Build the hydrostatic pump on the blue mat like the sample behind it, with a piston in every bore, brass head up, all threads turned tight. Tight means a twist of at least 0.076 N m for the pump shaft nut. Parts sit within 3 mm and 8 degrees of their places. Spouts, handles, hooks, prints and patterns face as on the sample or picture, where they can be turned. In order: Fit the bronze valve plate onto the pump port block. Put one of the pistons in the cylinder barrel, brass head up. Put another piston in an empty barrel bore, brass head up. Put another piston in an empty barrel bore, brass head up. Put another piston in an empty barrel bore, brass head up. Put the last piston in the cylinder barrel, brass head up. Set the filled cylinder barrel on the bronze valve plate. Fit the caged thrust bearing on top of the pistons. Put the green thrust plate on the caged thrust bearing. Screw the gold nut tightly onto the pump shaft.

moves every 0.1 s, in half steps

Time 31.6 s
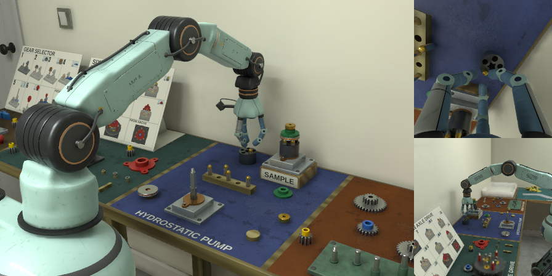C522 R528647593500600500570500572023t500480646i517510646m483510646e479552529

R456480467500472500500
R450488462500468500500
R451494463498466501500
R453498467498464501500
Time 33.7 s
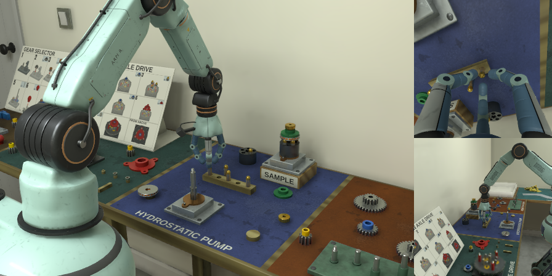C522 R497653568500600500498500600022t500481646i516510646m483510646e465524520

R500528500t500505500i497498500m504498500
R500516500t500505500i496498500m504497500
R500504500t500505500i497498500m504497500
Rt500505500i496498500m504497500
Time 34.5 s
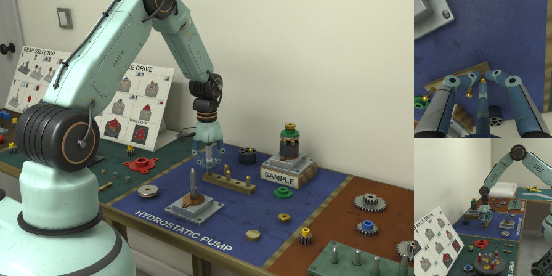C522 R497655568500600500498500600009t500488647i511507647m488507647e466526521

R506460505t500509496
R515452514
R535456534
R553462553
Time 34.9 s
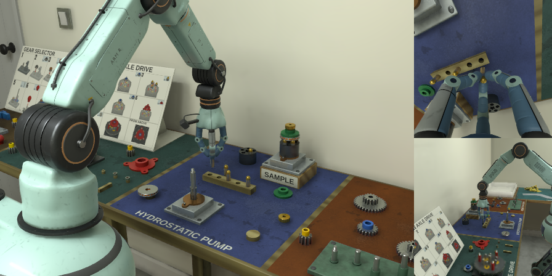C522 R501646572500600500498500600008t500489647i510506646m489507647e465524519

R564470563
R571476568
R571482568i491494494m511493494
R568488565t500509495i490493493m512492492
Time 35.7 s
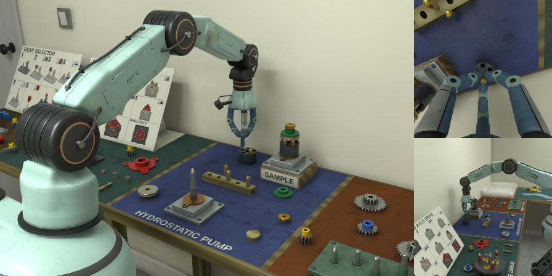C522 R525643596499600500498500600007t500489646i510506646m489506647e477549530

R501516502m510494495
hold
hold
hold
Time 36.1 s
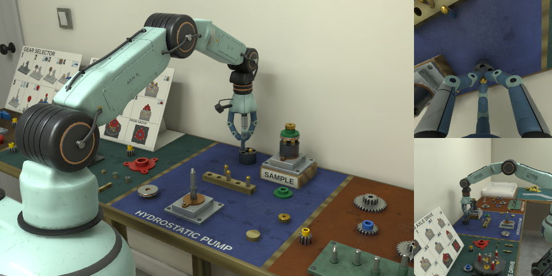C522 R525645596500600500498500600008t500489646i511506646m489506647e477550530

hold
R501508497
R502514496
R502518499
R501518502
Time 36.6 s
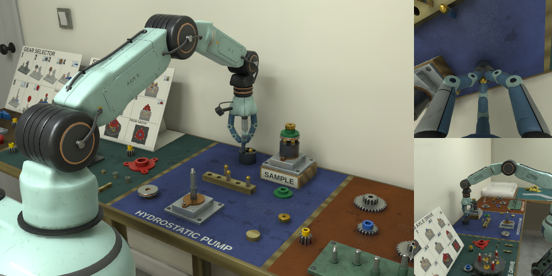C522 R525648595500600500498500600008t500489646i511506646m489506647e477551531

R500524500
R500530500
R500528500
R500522500
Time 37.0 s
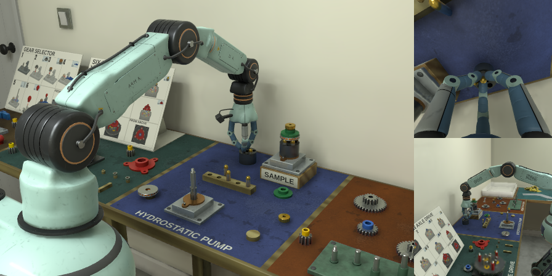C522 R525653595500600500498500600008t500489646i511506646m489506647e478555532

R500512500
hold
hold
Rt500506498i494496497m507495496
Rt500502499i498499499m503498499
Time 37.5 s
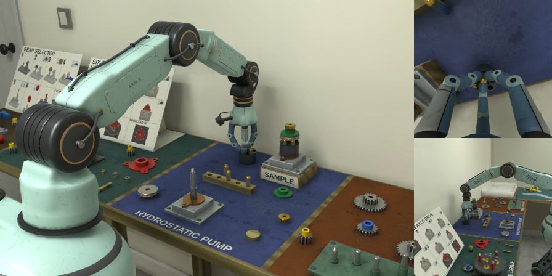C522 R525655595500600500498500600008t500489646i511506646m489506647e478555532

Rt500499500i501501500m499501500
R499502498t500497500i503502500m497502500
Rt500495500i504502500m496503500
R500500500t500493499i506503500m494503499
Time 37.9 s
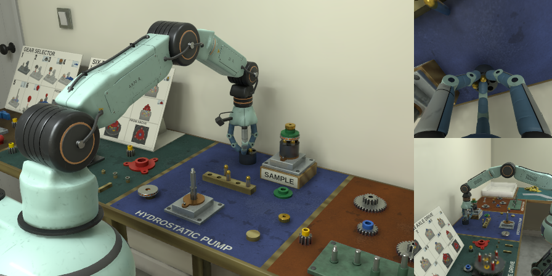C522 R525655595500600500498500600014t500486647i513508646m487508647e478555532

Rt500495500i503502501m496502500
hold
R500498500
R500488500
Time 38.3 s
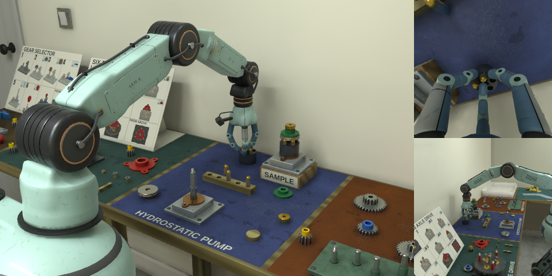C522 R525655595500600500498500600023t500481647i517510647m483510647e478555532

R500476500
R497464495
R494460485500496500500
R485466460500488500500
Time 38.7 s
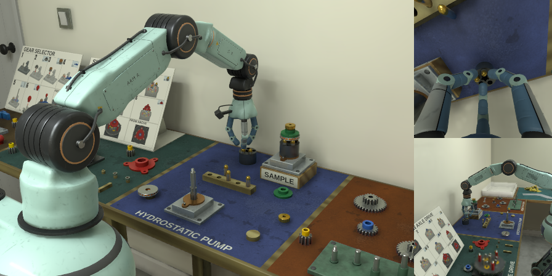C522 R524648594500600500497500600023t500481647i516510647m483510647e477549530

R474478438500482500500
R467488423500476500500
R464496415497472499500
R465502413497472499500
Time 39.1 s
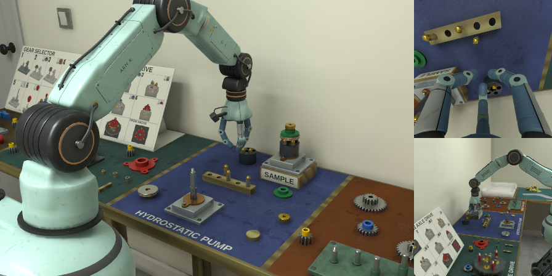C522 R518645578500600500480500598023t500481647i516510647m483510647e473532521

R465506413498472501500
R470512424498476501500
R474518438498482501500
R483522461498488501500
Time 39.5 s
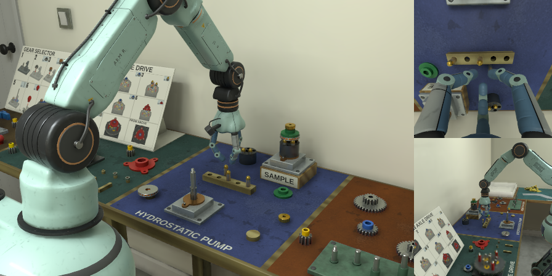C522 R511647561500600500462500593023t500481647i516510647m483510647e470523514

R491520480
R497512492498498501500
hold
hold
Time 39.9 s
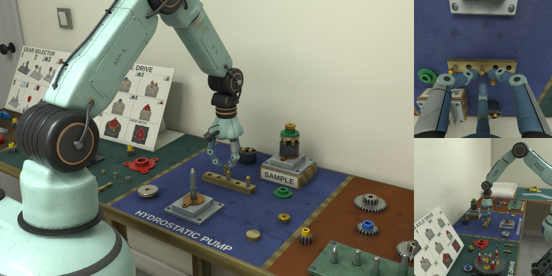C522 R510650558500600500460500592023t500481647i516510647m483510647e471523514

hold
hold
R503514501
R503528501t500505500i495497500m505497500
R503532501
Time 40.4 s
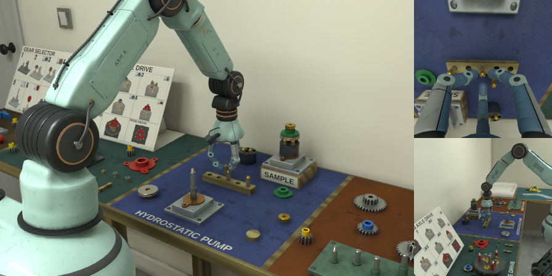C522 R510653558500600500460500592021t500481647i516509647m484510647e472525515

R500528500t500505500i495497500m505497500
R499516498t500505500i495497500m505497500
Rt500505500i495497500m505497500
R500500500t500501499i498499499m502499499
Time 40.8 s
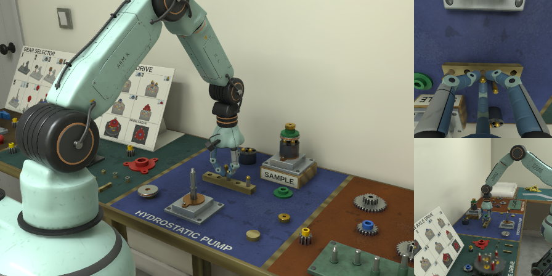C522 R510657558500600500460500592010t500487647i511506648m488507648e473527516

Rt500504498i493496496m506496496
R500500500t500508495i488493492m511493492
R500488500t500512494i486491491m515492491
R500474500
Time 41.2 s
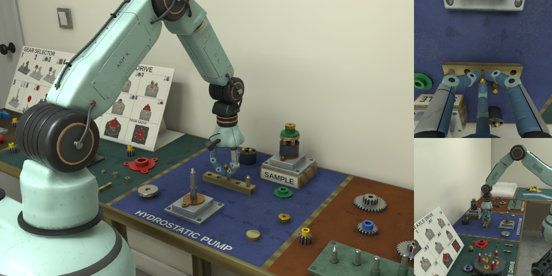C522 R511656558500600500460500592008t500487646i510506647m489506646e473526516

R503462505i487492492m514493492
R507456514t500510495
R520458537
R533466560500498500500
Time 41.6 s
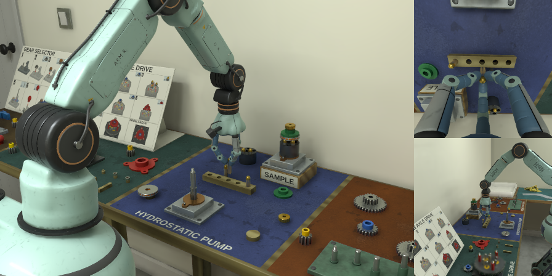C522 R513647562500600500460500591007t500488646i510506647m490506646e471524515

R543472574
R548476581
R549480586
R547484587
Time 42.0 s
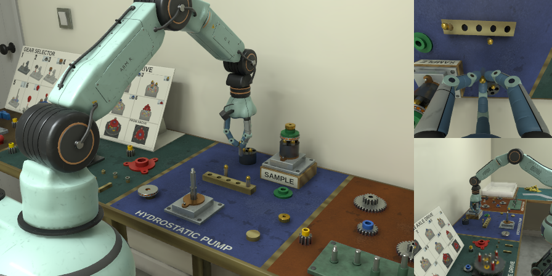C522 R523641580499600499459500591007t500488646i510506647m490506646e475535522

R547488584
R546494578502498499500
R537504565
R525516544
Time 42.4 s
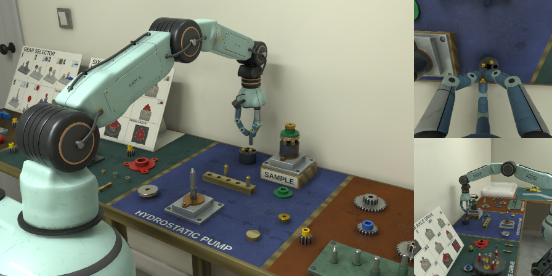C522 R532641596499600499458500591007t500488646i510506647m490506646e480555530

R514522524
R506524508
R501514502
hold
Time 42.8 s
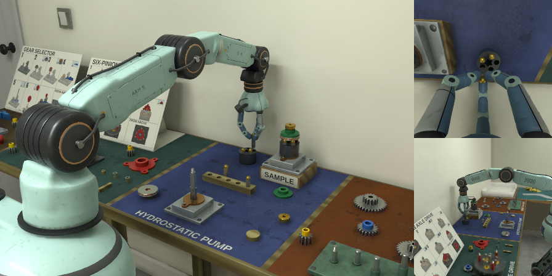C522 R533645599499600500458500591007t500488646i510506647m490506646e481564532

hold
hold
hold
R502506499
R502512499
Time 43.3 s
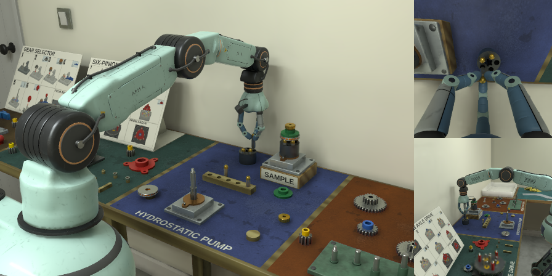C522 R534646599500600500458500591007t500488646i510506647m490506646e481564532

R500516500
R500520500
R500526500
R500528500
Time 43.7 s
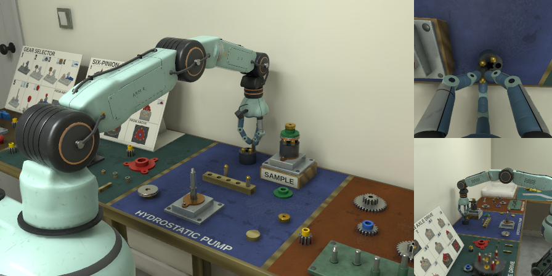C522 R534650599500600500458500591007t500488646i510506647m490506646e482566533

R500526500
R500522500i487491492m513492493
R500512500
hold
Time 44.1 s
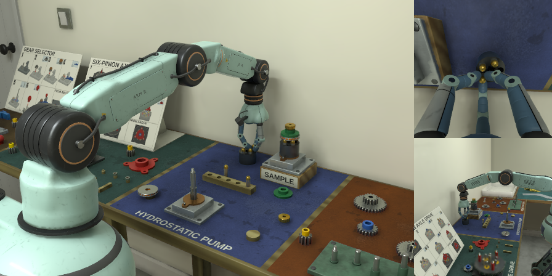C522 R534655599500600500458500591007t500488646i510506647m490506647e482568533

hold
hold
Rt500506497i493496496m507496496
Rt500501500i499500500m501500500
Rt500498500i502501500m498501500
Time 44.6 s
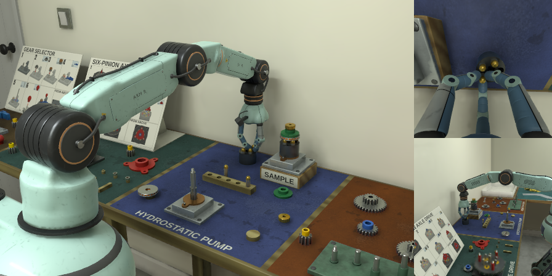C522 R534655599500600500458500591009t500487647i510506647m489506647e482568533

Rt500496500i504502500m497502500
Rt500493499i507503499m494503499
Rt500494500
Rt500497500i504502500m497502500
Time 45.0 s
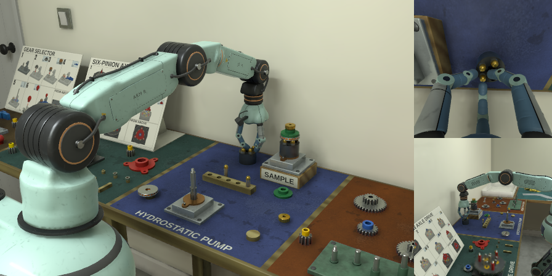C522 R534655599500600500458500591022t500480646i516509646m484509646e482568533

hold
R500494500
R500482500
R498470497
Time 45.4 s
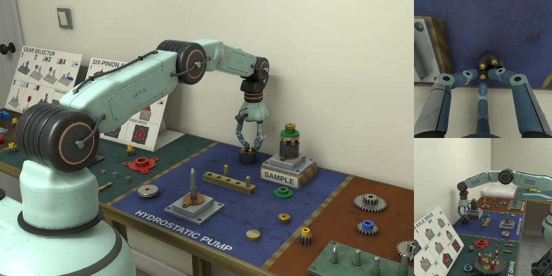C522 R534652599500600500458500591023t500480646i517509646m483510647e482567533

R493464493500498500500
R483464478500492500500
R465474456500484500500
R451482439500478500500
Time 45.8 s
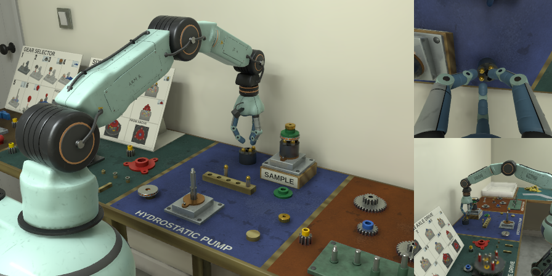C522 R528646592500600500450500587023t500480646i517509646m483510647e479552529

R443492430500474500500
R440500427498472501500
R439504425498472501500
R443510430498474501500
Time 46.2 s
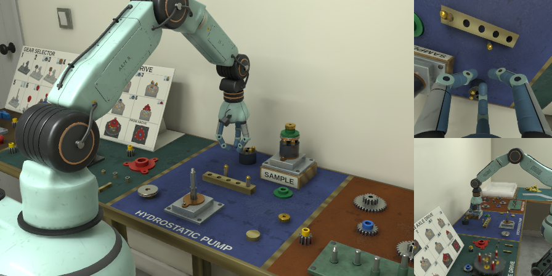C522 R515645576500600501433499575023t500480646i517509646m483510647e473532521

R451516439498480501500
R466520458498486501500
R481522476498492501500
R492518491498496501500
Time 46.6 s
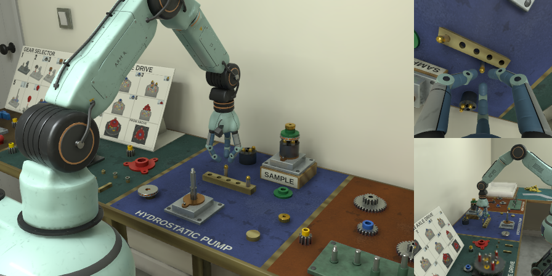C522 R509650568500600501427500568023t500480646i517509646m483510647e470526518

hold
hold
hold
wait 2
R502514499
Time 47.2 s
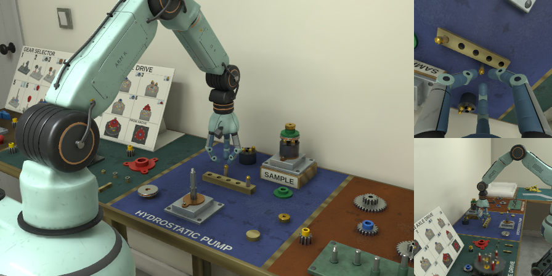C522 R509650568500600500426500568023t500480646i517509646m483510647e470526518

R503526498t500505500i496498500m505497500
R504530499
R503528501t500505500i496498500
R500518500t500505500i496498500m505497500
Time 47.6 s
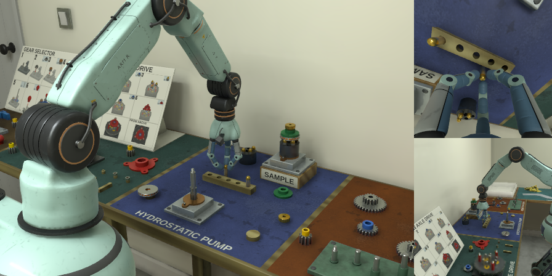C522 R509656568500600500426500568014t500485647i514508647m487507647e472530520

Rt500505500i496498500m505497500
Rt500505500i496498500m505497500
Rt500502499i497498498m504498498
R500498500t500506496i491495495m509495494
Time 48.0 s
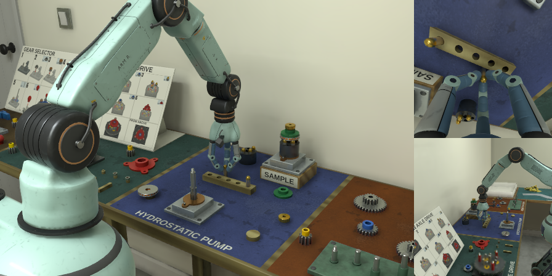C522 R509657568500600500426500568009t500488647i512507647m489506648e472530520

R500488500t500510494i487492491m514492490
R501474502t500511494i486492491
R502460506t500510495
R507454517
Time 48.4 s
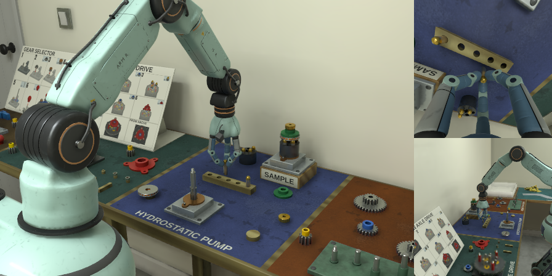C522 R509652568500600500426500568007t500488646i511506646m491505646e471528519

R518454541i487493492
R529460565500498500500
R537470579
R539476585500498500500
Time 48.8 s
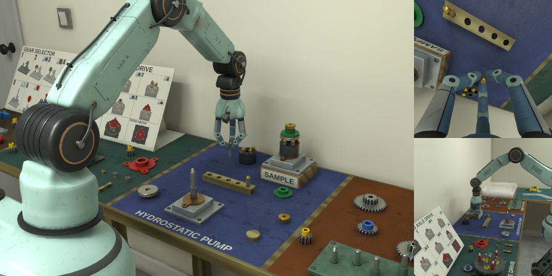C522 R515643581500600500426500567007t500488646i511506646m491505646e471532522

R539482585
R538488581
R531502566
R523516547502498499500
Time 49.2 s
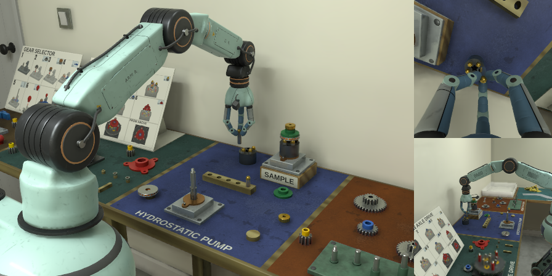C522 R523641598499600499425500566007t500488646i511506646m491505646e475550531

R512524525
R504524509
R501514502
hold
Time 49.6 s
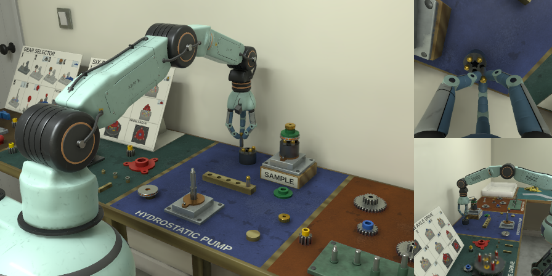C522 R524645602499600500425500566007t500488646i511506646m491505646e477557533

hold
hold
hold
R502506499
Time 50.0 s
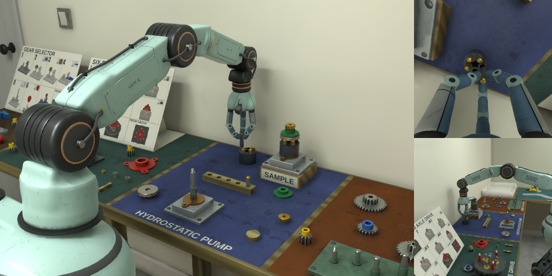C522 R525645602500600500425500566007t500488646i511506646m491505646e477557533

R504512499
R504516499
R502518499
R499524498
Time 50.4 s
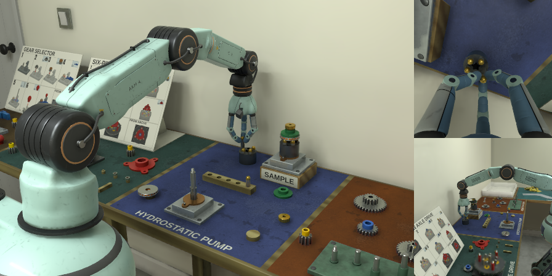C522 R525649601500600500425500566007t500488646i511506646m491505646e477559534

R500528500
R500526500m512493493
R500522500
hold
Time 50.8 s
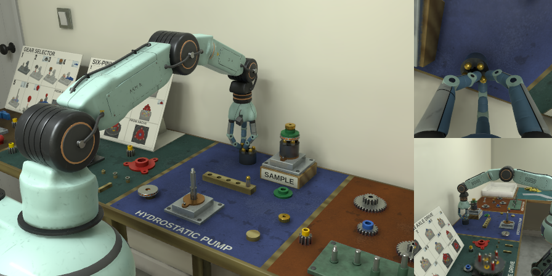C522 R525654601500600500425500566007t500488646i511506646m491505646e478561534

R500504500
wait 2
Rt500505498i493496497m506496497
Rt500501500i499500500m501500500
Rt500498500i502501500m498501500
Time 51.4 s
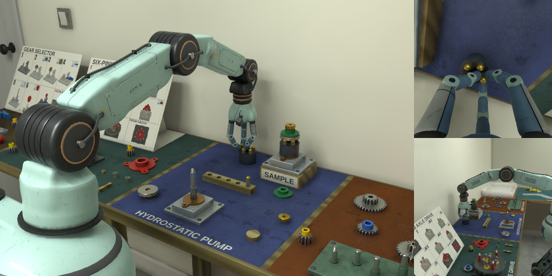C522 R525655601500600500425500566009t500488647i512506647m490506647e478562534

Rt500496500i503502500m497502500
Rt500494499i505503499m494504499
Rt500494500i505503500
Rt500497500i502502500
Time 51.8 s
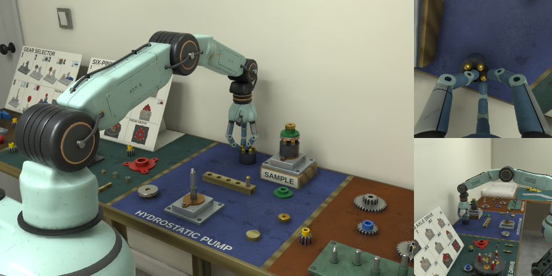C522 R525654601500600500425500566020t500482646i516509646m485509646e478562534

hold
R500492500
R500478500
R499468491500504500500
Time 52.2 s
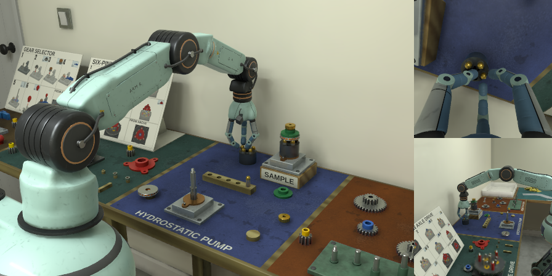C522 R525652601500600500425500566022t500481646i517510646m483510646e478560534

R498464479500510500500
R499468460500518500500
R498478436500528500500
R497486425500534500500
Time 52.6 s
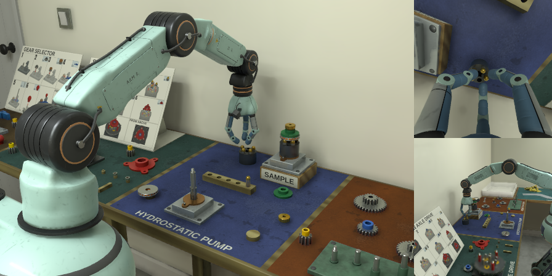C522 R525646593500600500434500575022t500481646i517510646m483510646e477547529

R497492425498538501500
R497498432498538501500
R499500435500536500500
R498500433500536500500
